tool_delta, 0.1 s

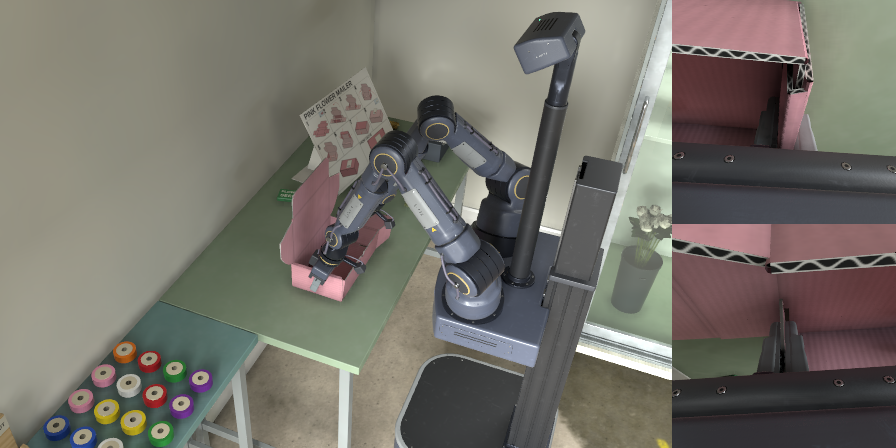R 40 1373 1733, -46 87 20, -39 0 -92, 2. L -44 1378 1495, -31 94 14, -41 0 -91, 9. Base. Camera 1408, 1 61 79, 100 -1 0

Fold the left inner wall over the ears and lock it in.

R501501502500501499498 L500499510501500501497
